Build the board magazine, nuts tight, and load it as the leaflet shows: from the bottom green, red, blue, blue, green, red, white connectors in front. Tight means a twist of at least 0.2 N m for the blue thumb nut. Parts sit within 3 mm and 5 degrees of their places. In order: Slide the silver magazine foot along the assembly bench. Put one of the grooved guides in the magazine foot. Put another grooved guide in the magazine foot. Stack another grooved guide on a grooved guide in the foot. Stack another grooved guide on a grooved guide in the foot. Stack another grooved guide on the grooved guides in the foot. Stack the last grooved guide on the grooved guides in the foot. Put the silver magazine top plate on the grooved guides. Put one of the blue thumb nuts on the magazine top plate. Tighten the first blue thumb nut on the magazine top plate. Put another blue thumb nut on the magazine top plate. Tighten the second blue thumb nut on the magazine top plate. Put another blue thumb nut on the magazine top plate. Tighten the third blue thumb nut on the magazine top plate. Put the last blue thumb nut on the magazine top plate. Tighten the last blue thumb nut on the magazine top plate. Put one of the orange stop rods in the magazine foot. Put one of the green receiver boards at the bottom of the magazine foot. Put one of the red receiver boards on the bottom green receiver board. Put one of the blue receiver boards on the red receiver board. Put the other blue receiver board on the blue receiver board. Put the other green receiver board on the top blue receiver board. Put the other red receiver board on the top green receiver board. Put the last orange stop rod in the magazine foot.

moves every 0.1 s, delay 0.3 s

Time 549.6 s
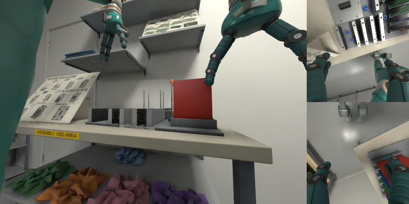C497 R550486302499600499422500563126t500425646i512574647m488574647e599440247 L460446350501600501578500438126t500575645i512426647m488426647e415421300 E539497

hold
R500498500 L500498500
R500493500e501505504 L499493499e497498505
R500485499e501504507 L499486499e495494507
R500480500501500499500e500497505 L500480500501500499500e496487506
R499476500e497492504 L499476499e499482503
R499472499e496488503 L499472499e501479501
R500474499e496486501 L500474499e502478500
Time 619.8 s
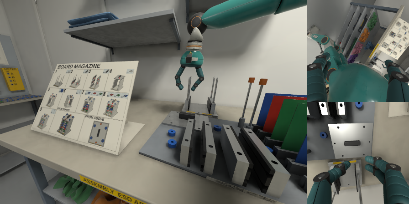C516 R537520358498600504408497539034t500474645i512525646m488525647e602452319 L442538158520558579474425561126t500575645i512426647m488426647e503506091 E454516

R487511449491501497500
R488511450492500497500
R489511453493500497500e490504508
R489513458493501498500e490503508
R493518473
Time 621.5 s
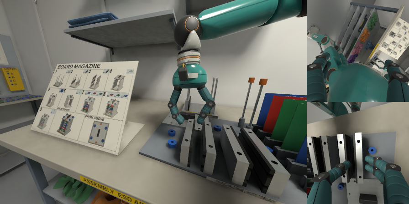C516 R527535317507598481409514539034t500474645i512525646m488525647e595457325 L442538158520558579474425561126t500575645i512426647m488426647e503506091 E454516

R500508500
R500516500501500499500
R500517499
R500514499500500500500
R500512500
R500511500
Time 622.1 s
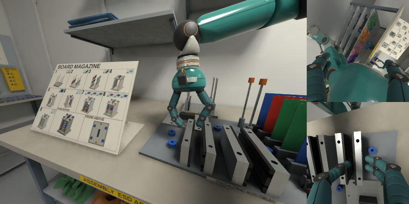C516 R527539317508598481409515539034t500474645i512525646m488525647e594459327 L442538158520558579474425561126t500575645i512426647m488426647e503506091 E454516

R500506500
hold
hold
R500500500
Rt500504500i500496500m500496500
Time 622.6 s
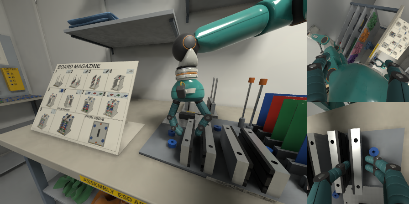C516 R527545317508598481409515539034t500474645i512525646m488525647e593461327 L442538158520558579474425561126t500575645i512426647m488426647e503506091 E454516

R500501500t500505500i500495500m500495500
R501502500m500495500
R502501499t500499500i500495500m500495500
Rt500499500i500495500m500495500
R501500500i500495500m500495500
Ri500495500m500495500
Rt500503499i500498499m500497499
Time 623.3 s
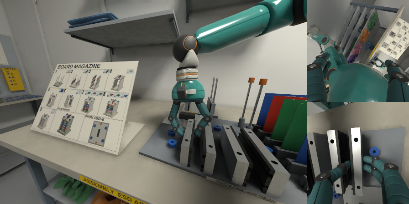C516 R528545316508598481409515539025t500477646i512519646m488519647e593461327 L442538158520558579474425561126t500575645i512426647m488426647e503506091 E454516

R501500499t500514495i500491496m500490496
Rt500527488i500482491m500481491
Rt500534482i500475487m500474486
Rt500532483i500475488m500474487
Rm500473487
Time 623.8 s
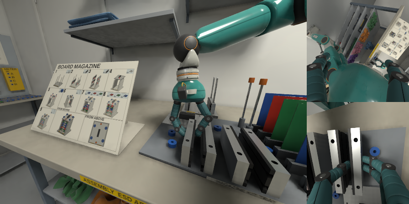C516 R528545316508598481409515539020t500478645i512515646m488516646e594461327 L442538158520558579474425561126t500575645i512426647m488426647e503506091 E454516

Ri500474488
R500499499
hold
hold
hold
R500486500
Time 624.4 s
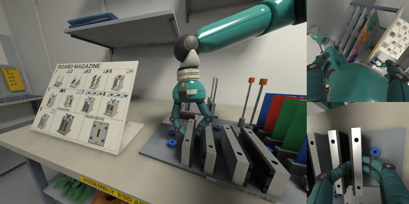C516 R528545316507598481409514539018t500480644i512515646m488515646e594461327 L442538158520558579474425561126t500575645i512426647m488426647e503506091 E454516

R500471500
R500460501500502500500
R503456504500505500500
R512459516500517500500
R521467527500529500500
R526476533500534501500
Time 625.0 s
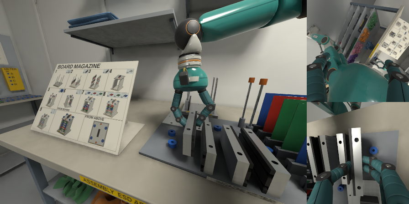C516 R528530317507598481411514543017t500480644i512515646m488515646e598455323 L442538158520558579474425561126t500575645i512426647m488426647e503506091 E454516

R527481534501536501500
R526484533501536500500
R524485530500535500500
R522486528501535501500
R522486527501535500500
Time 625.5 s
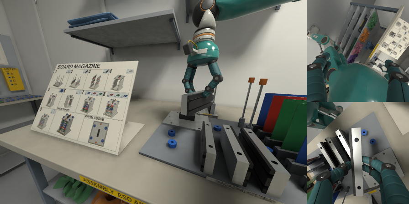C516 R540517333495598482447513584017t500480644i512515646m488515646e610447310 L442538157520558579474425561126t500575645i512426647m488426647e503506091 E454516

R522486527501536500500e508497488
R521486526501536500500e507498490
R520486526501535500500
R520486526501535500500
R520486526501536500500
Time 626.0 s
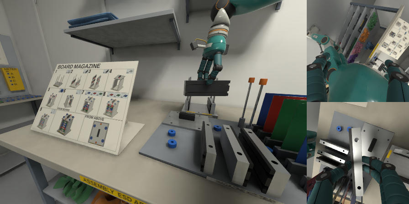C516 R553509350484598492520512597017t500480644i512515646m488515646e615444302 L442538157520558579474425561126t500575645i512426647m488426647e503506091 E454516

R520487525501535499500
R521486526501535499500
R521485527501536499500
R521485528500536500500
R522485528500535500500
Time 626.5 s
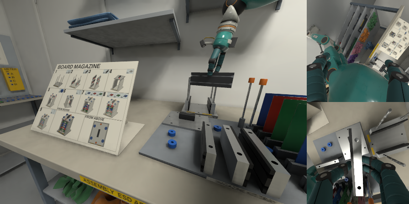C516 R564503365483598505577510563017t500480644i512515646m488515646e616442300 L442538157520558579474425561126t500575645i512426647m488426647e503506091 E454516

R523484530500535499500
R524484532500535499500t500530485i500473487m500473486
R525483534501534499500
R524485533501530499500
R517497523500523499500
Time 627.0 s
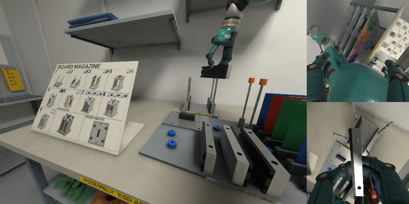C516 R575495381490599513599509507017t500481644i512515646m488515646e612443306 L442538157520558579474425561126t500575645i512426647m488426647e503506091 E454516

R510508512500515499500
R504507505501508499500
hold
hold
hold
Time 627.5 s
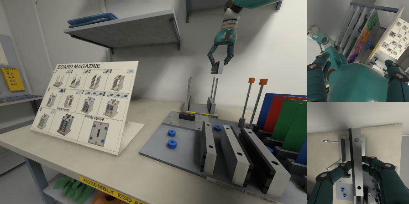C516 R585494393498599516593507464017t500480644i512515646m488515646e607447313 L442538157520558579474425561126t500575645i512426647m488426647e503506091 E454516

hold
R500501500
R500503500
R500504500499500499500
R500503500
R500503500
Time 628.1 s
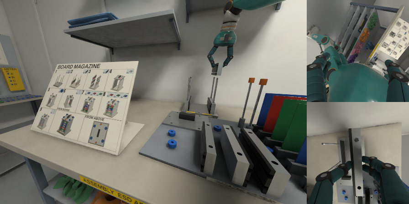C516 R585495394499599517593507463017t500480644i512515646m488515646e607447313 L442538157520558579474425561126t500575645i512426647m488426647e503506091 E454516

R500504499
R500504499
R500503500
R500503500
R499504500
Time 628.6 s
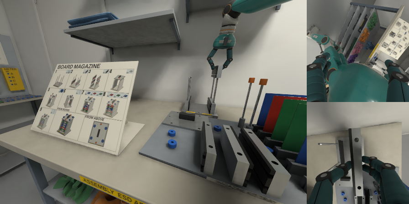C516 R585498394500599516593506463017t500480644i512515646m488515646e607448313 L442538157520558579474425561126t500575645i512426647m488426647e503506091 E454516

R500504499
R500503499
R500502500
hold
R500499500
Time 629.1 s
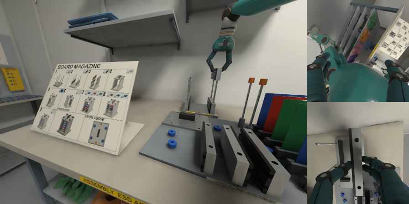C516 R585500394500599516593506463017t500480644i512515646m488515646e607447313 L442538158520558579474425561126t500575645i512426647m488426647e503506091 E454516

hold
R500500499t500529486i500473486m500472486
R500511500
R499524500
R499532500
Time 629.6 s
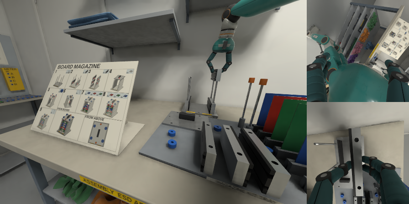C516 R585501394500599516593506463017t500480644i512515646m488515646e607448313 L442538157520558579474425561126t500575645i512426647m488426647e503506091 E454516

R500534500
R499535500
R499533500
R499526500
R499519500
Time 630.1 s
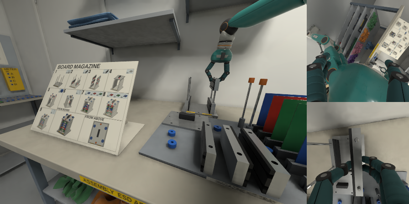C516 R585517394500599516593506463017t500480644i512515646m488515646e607449314 L442538157520558579474425561126t500575645i512426647m488426647e503506091 E454516

R499513500
R499508500
R499503500
hold
R499499500
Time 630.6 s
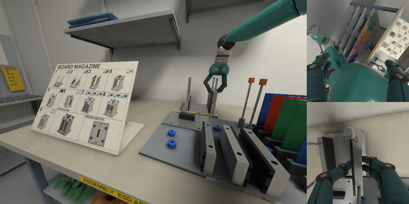C516 R585529394500599516593506463017t500480644i512515646m488515646e606451315 L442538157520558579474425561126t500575645i512426647m488426647e503506091 E454516

hold
R499500500t500523490i500479490m500479490
Rt500508497i500492497m500492497
R499499500t500499500i500501500m500501500
Rt500498500i500502500m500502500
R499499500t500497500i500503500m500503500
R500499500t500496500i500503500m500503500
Rt500495501i500507500m500507500
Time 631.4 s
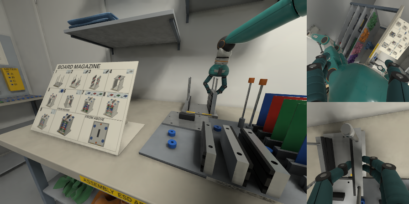C516 R585530394500599516593506463022t500479644i512518647m488518647e606451315 L442538157520558579474425561126t500575645i512426647m488426647e503506091 E454516

Rt500497501
Rt500499501
Ri500502500m500502500
hold
R500493500
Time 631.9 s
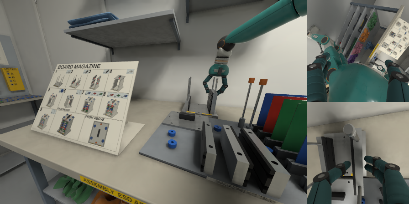C516 R585529394500599516593506463034t500474645i512525647m488525647e607451315 L442538158520558579474425561126t500575645i512426647m488426647e503506091 E454516

R500480500
R500467499500499500500
R499459499500498500500
R495457492500492499500
R487460480500482499500e510489484
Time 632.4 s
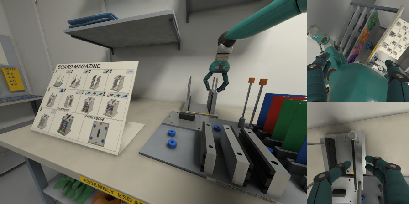C516 R585519394500599516593506464034t500474645i512525647m488525647e607449314 L442538158520558579474425561126t500575645i512426647m488426647e503506091 E454516

R482462472501474499500
R480464469501470499500
R480465467501467499500
R480467468501465500500
R481473470501465500500
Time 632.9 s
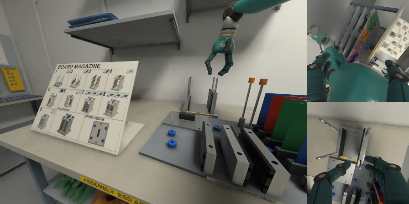C516 R577499383495598517600505499034t500474645i512525647m488525647e612443305 L442538158520558579474425561126t500575645i512426647m488426647e503506091 E454516

R481480471501465500500
R482488472501465500500
R483497472501465500500
R484505473501465500500
R485512473501465501500
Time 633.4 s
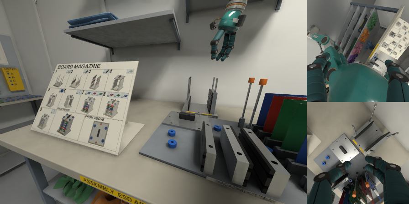C516 R566485364485598512574503567034t500474645i512525647m488525647e617440296 L442538158520558579474425561126t500575645i512426647m488426647e503506091 E454516

R484518472501464501500
R484523472501464501500
R485526473501465502500e506508498
R484527472500465502500
R483528471500464501500
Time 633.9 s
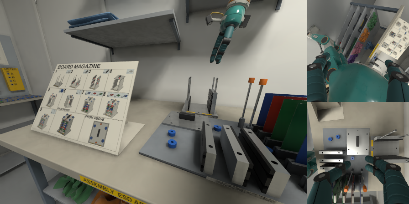C516 R558493350479598503521501598034t500474645i512525647m488525647e620441292 L442538158520558579474425561126t500575645i512426647m488426647e503506091 E454516

R483529471501464501500
R483529469501465502500
R482531468500465502500
R481532467499466501500
R480533466499467501500
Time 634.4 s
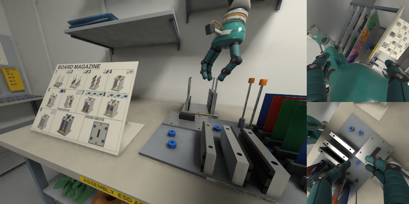C516 R549509333478597489455500589034t500474645i512525647m488525647e621444294 L442538157520558579474425561126t500575645i512426647m488426647e503507091 E454516

R481534468499470502500
R484535473500474501500
R490534481500481501500
R495529491500490501500
R499519497500496500500
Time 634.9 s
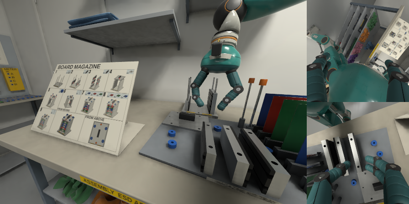C516 R539528315487596477413499549034t500474645i512525647m488525647e614447305 L442538158520558579474425561126t500575645i512426647m488426647e503507091 E454516

R500509499
hold
hold
hold
hold
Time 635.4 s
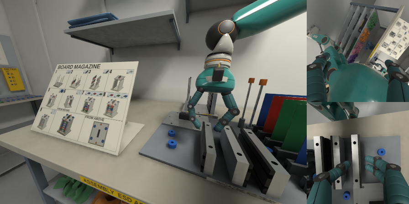C516 R538537312488596475408499540034t500474645i512525647m488525647e611449310 L442538157520558579474425561126t500575645i512426647m488426647e503507091 E454516

R500507501499500500500
R500515501498500499500
R500516501
R500513501
R500512500
R500511500
R500507500
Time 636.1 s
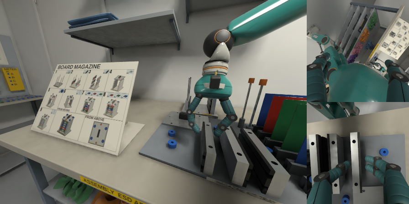C516 R538542312489596474408501540034t500474645i512525647m488525647e609451313 L442538157520558579474425561126t500575645i512426647m488426647e503507091 E454516

hold
hold
hold
R501501500t500504500i500495500m500494500
R502502500
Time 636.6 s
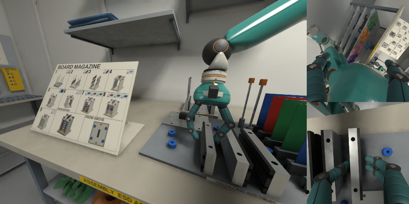C516 R538546312489596474408501540034t500474645i512525647m488525647e608452314 L442538158520558579474425561126t500575645i512426647m488426647e503507091 E454516

Rt500505500i500495500
R501500499t500505500i500495500m500494500
R501500499t500499500i500495500m500494500
Ri500495500m500494500
Rt500498500i500495500m500499500
Rt500514496i500491497m500490496
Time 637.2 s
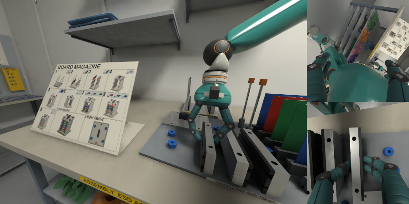C516 R539546312489596474408500540022t500479646i512519647m488518647e608451314 L442538157520558579474425561126t500575645i512426647m488426647e503507091 E454516

Rt500527488i500482492m500481491
Rt500536480i500474486m500473486
R501497500t500534481
R501486500i500474487m500473487
R499472500t500533482
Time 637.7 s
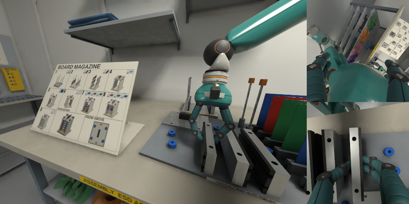C516 R539547312489596474408501540018t500481645i512515646m488515646e608451314 L442538157520558579474425561126t500575645i512426647m488426647e503507091 E454516

R499460501500502500500
R499457506500507500500e513494483
R497470524500518500500
R496483540499529500500
R503482544499534500500
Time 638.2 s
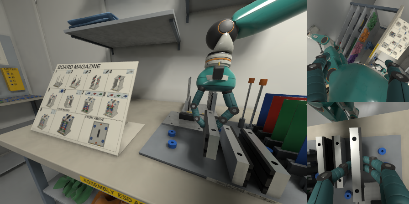C516 R539531313488596475410500544017t500481645i512515646m488515646e613448307 L442538158520558579474425561126t500575645i512426647m488426647e503507091 E454516

R510475540500536501500
R513472534501536501500
R513472531500536500500
R513473531500536500500
R512474530500536500500e505498491
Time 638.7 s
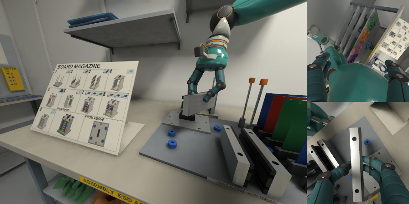C516 R541518337474596488459500591017t500481645i512515646m488515646e616446302 L442538158520558579474425561126t500575645i512426647m488426647e503507091 E454516

R511475528500536500500e503499494
R511475527500536500500e501498496
R511476527500536500500e499497499
R511475528500536500500e498497502
R510475528500536500500
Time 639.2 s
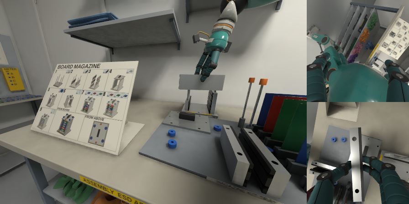C516 R547505352472596505521501598017t500481645i512515646m488515646e618444298 L442538158520558579474425561126t500575645i512426647m488426647e503506091 E454516

R510477527500536500500
R509479529500536500500
R508481531501536500500
R506486534501536500500
R505490537500536500500
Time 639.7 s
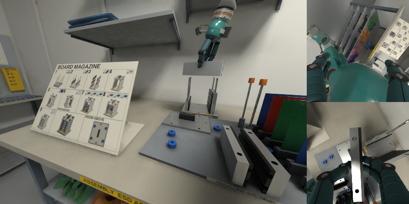C516 R553493368482596522579501562017t500481645i512515646m488515646e615443302 L442538157520558579474425561126t500575645i512426647m488426647e503507091 E454516

R503495542500536500500
R501500546500536500500
R500504547501533500500
R499507544501529500500
R499512531501521500500e470511521
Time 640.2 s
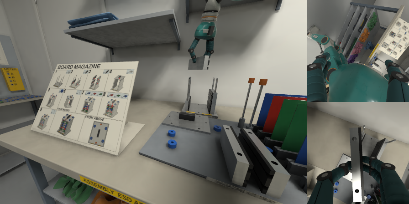C516 R556489391500596527600500497017t500481645i512515646m488515646e602450318 L442538157520558579474425561126t500575645i512426647m488426647e503507091 E454516

R499515518501513500500
R500509507501506499500
R500503501501502499500
hold
hold
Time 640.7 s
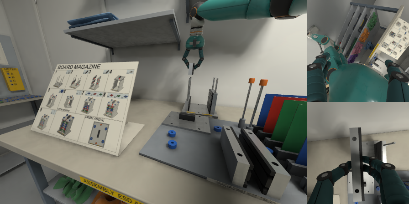C516 R555496405510596526593500463017t500481645i512515646m488515646e588457328 L442538157520558579474425561126t500575645i512426647m488426647e503507091 E454516

hold
R499501500499499500500
R499503500
R499504499499500500500
R499503499
R499503499
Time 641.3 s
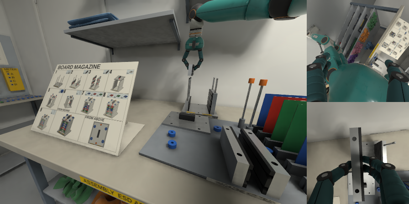C516 R555497406510596526593500463017t500481645i512515646m488515646e588458329 L442538157520558579474425561126t500575645i512426647m488426647e503507091 E454516

R499504499
R500504499
R500499500
hold
R500499500
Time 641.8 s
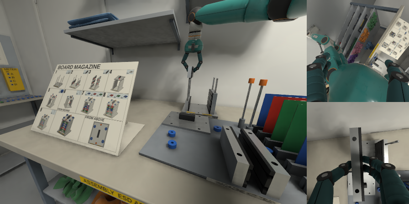C516 R555499405510596525593500463017t500481645i512515646m488515646e589458329 L442538157520558579474425561126t500575645i512426647m488426647e503507091 E454516

hold
hold
hold
hold
hold
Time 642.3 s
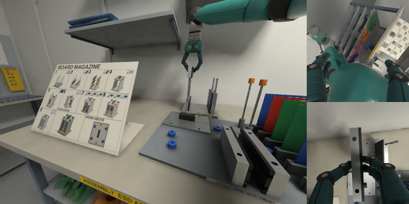C516 R555499405510596525593500463017t500481645i512515646m488515646e588458329 L442538157520558579474425561126t500575645i512426647m488426647e503507091 E454516

R501499499
R502499499
R501499500
R498498500
R497499500
R497499501
R498500502
R499500502500499500500
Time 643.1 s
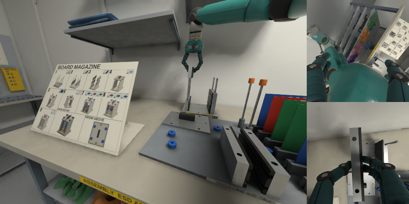C516 R555499405511596525593500463017t500481645i512515646m488515646e588458329 L442538157520558579474425561126t500575645i512426647m488426647e503507091 E454516

R500499501
R501499500500500500500
R502500500
R502500499
R501499498
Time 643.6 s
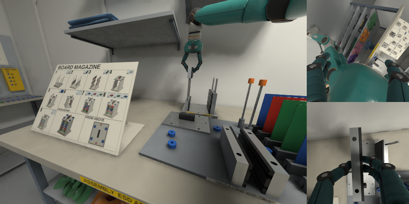C516 R555499405511596525593499463017t500481645i512515646m488515646e588459329 L442538157520558579474425561126t500575645i512426647m488426647e503507091 E454516

R499498497
R498498498
R498499500
R497500501
hold
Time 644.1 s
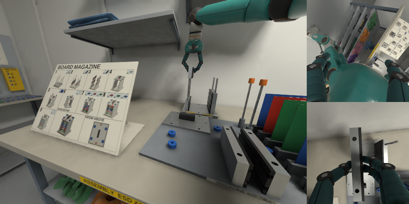C516 R555500405511596525593499463017t500481645i512515646m488515646e589458328 L442538157520558579474425561126t500575645i512426647m488426647e503507091 E454516

R500499500
hold
R500499500
hold
R500499500
